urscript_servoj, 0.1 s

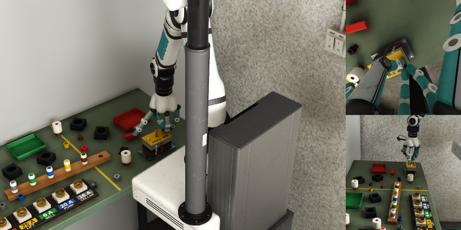R joints 24 17 131 0 32 154, 412 -157 92, 0 0 -100, -100 -4 0, 8, tips 0 -11 146, 113 -36 129, 10 10 148, -3 11 146, -113 -37 129. Torso joints 724. Base. Camera -748 928 1250, 59 -57 -57, -70 -71 -1
servoj([0.4173, 0.2977, 2.2919, -0.0079, 0.5540, 2.6881])
rq_move(242)
set_thumb([0.000, -0.011, 0.146])
set_index([0.113, -0.036, 0.129])
set_middle([0.010, 0.010, 0.148])
set_ring([-0.003, 0.011, 0.146])
set_little([-0.113, -0.037, 0.129])
set_torso([0.724])
set_base([0.000, 0.000, 0.0000])

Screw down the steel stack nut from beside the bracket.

servoj([0.4199, 0.3074, 2.2961, 0.0085, 0.5364, 2.6938])
rq_move(239)
set_thumb([0.000, -0.009, 0.146])
set_index([0.113, -0.037, 0.129])
set_middle([0.006, 0.009, 0.146])
set_ring([-0.013, 0.013, 0.151])
set_base([0.000, 0.000, 0.0002])
